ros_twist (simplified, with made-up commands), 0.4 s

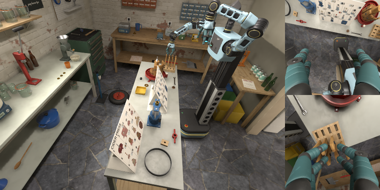R 438 -385 231, 0 1 -100, 83 -55 -1, 21, tips 19 -19 131, 19 19 131, -19 19 131, -19 -19 131. L 368 257 645, 0 0 -100, 0 -100 0, 112, tips 19 66 131, 19 -66 131, -19 -66 131, -19 66 131. Base. Camera 875 1337 1022, -5 -75 -66, -100 2 6

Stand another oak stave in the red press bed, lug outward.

right_twist: {linear: {x: -0.007, y: -0.013, z: -0.051}, angular: {x: 0.00, y: 0.00, z: 0.61}}
right_gripper: {position: 0.022}
right_thumb: {thumb_x: 0.000, thumb_y: 0.000, thumb_z: 0.000}
right_index: {index_x: 0.000, index_y: 0.000, index_z: 0.000}
right_middle: {middle_x: 0.000, middle_y: 0.000, middle_z: 0.000}
right_ring: {ring_x: 0.000, ring_y: 0.000, ring_z: 0.000}
left_twist: {linear: {x: 0.000, y: 0.000, z: 0.000}, angular: {x: 0.00, y: 0.00, z: 0.00}}
left_gripper: {position: 0.112}
left_thumb: {thumb_x: 0.000, thumb_y: 0.000, thumb_z: 0.000}
left_index: {index_x: 0.000, index_y: 0.000, index_z: 0.000}
left_middle: {middle_x: 0.000, middle_y: 0.000, middle_z: 0.000}
left_ring: {ring_x: 0.000, ring_y: 0.000, ring_z: 0.000}
cmd_vel: {linear: {x: 0.000, y: 0.000}, angular: {z: 0.000}}
